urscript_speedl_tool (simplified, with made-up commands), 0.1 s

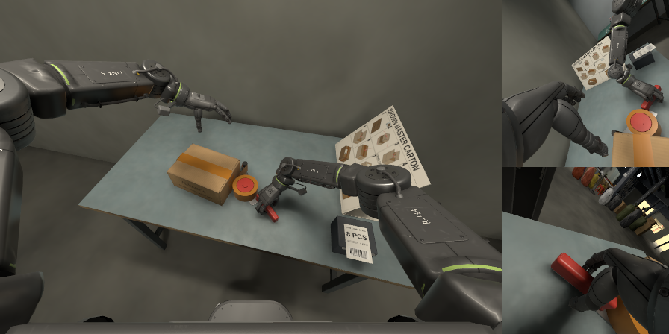R 69 676 351, 0 100 0, -85 0 -53, 50, tips 13 8 104, 19 70 105, 5 70 105, -8 34 55, -18 33 50. L -117 370 485, 20 98 4, -95 21 -21, 81, tips 13 10 103, 17 -89 104, 3 -90 106, -11 -90 102, -23 -88 85. Base. Head 0 50. Camera 706, 0 77 64, 100 0 0

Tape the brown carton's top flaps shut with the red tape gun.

right: speedl(in_tool([0.000, 0.000, 0.000, 0.00, 0.00, 0.00]), a=5)
right: rq_move(126)
right: set_thumb([0.000, 0.020, 0.000])
right: set_index([0.000, -0.030, 0.000])
right: set_middle([0.000, -0.020, 0.000])
right: set_ring([0.000, 0.000, 0.000])
right: set_little([0.000, 0.000, 0.000])
left: speedl(in_tool([0.000, 0.000, 0.000, 0.00, 0.00, 0.00]), a=5)
left: rq_move(0)
left: set_thumb([0.000, 0.000, 0.000])
left: set_index([0.000, 0.000, 0.000])
left: set_middle([0.000, 0.000, 0.000])
left: set_ring([0.000, 0.000, 0.000])
left: set_little([0.000, 0.000, 0.000])
set_base([0.000, 0.000, 0.00])
set_head([0.00, 0.00])
